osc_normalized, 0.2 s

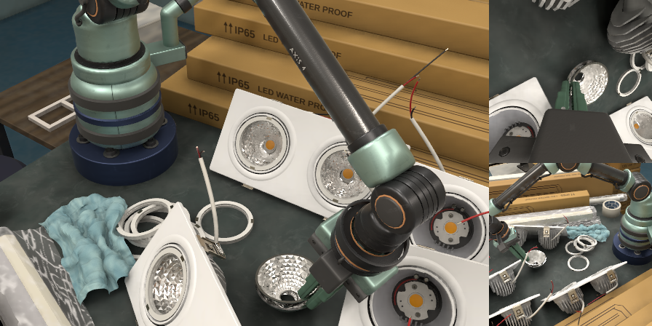R 431 86 50, -38 -8 -92, -90 -21 39, 4. Camera 762 -181 581, -69 37 -62, 47 88 0

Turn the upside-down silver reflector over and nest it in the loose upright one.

[0.000, 0.000, 0.000, 0.000, 0.000, 0.000, 0.87]
